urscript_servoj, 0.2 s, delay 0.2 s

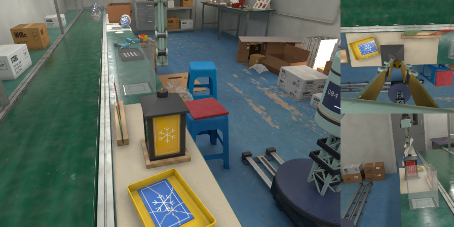R joints -3 42 79 -1 59 -167, 922 35 349, 0 -2 -100, -17 -99 2, 28. Torso joints 160. Base. Camera 1063 739 551, -20 -85 -49, -97 24 -2
servoj([-0.0446, 0.7301, 1.3804, -0.0181, 1.0341, -2.9189])
rq_move(214)
set_torso([0.160])
set_base([0.000, 0.000, 0.0000])

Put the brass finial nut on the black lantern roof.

servoj([-0.0658, 0.7385, 1.3621, -0.0010, 1.0371, -2.9399])
rq_move(255)
set_base([0.000, 0.000, -0.0001])
